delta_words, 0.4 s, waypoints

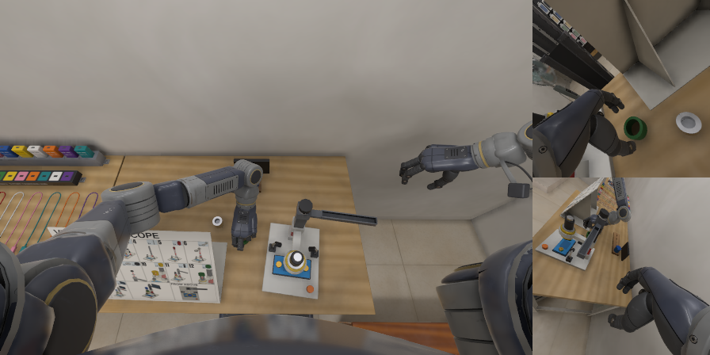R 403 551 298, 0 100 0, -94 0 35, 50, tips 16 14 125, 24 79 126, 6 79 126, -10 40 66, -21 39 60. L -85 784 230, 0 100 -1, 12 1 99, 66, tips 15 -6 125, 24 -87 126, 6 -87 125, -10 -40 66, -21 -39 59. Base. Head 0 60. Camera 853, 0 87 49, 100 0 0

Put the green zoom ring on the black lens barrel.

R right 3 down 1 away 2 cw 1 close 1t500500500i500500500r500500500l500500500 L left 1 down 5 tipaway 0 open 1t500500500i500500500m500500500r500500500l500500500 B500500500 E501500
